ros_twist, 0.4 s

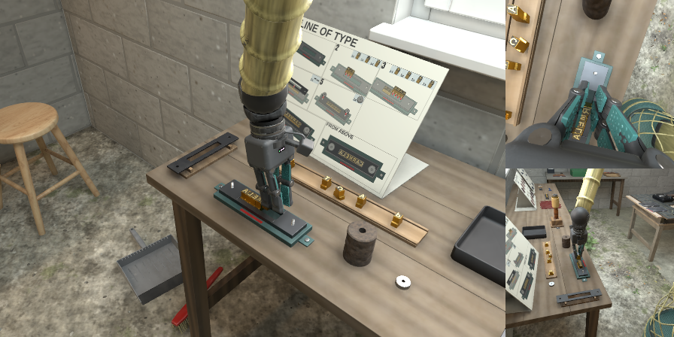R 704 -373 826, -1 -18 -98, -100 6 0, 15. Base. Camera 150 -764 1416, 62 50 -61, 63 -77 0

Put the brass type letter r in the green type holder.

twist: {linear: {x: 0.001, y: 0.001, z: -0.004}, angular: {x: 0.00, y: 0.00, z: 0.00}}
gripper: {position: 0.000}
cmd_vel: {linear: {x: 0.000, y: 0.000}, angular: {z: 0.000}}
